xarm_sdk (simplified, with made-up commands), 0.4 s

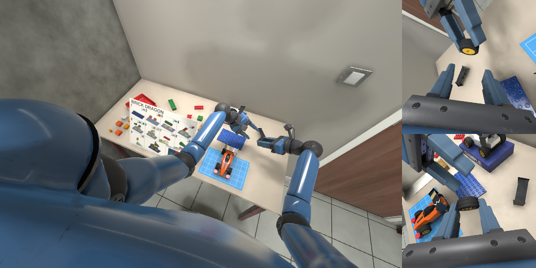R 608 -89 130, 25 75 -61, 86 -46 -21, 37. L 633 -24 140, 19 -74 -64, -57 45 -69, 52. Base. Camera 95 28 837, 50 23 -83, 41 -91 0
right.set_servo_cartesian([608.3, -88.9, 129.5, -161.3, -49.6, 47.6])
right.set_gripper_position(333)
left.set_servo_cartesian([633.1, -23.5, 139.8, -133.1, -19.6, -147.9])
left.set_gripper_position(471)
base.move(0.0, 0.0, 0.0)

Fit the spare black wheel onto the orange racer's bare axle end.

right.set_servo_cartesian([568.1, -81.3, 93.7, -172.0, -46.1, 67.7])
right.set_gripper_position(244)
left.set_servo_cartesian([598.0, 48.9, 142.3, -152.8, -27.3, -126.2])
left.set_gripper_position(498)
base.move(-0.1, -0.1, 0.0)
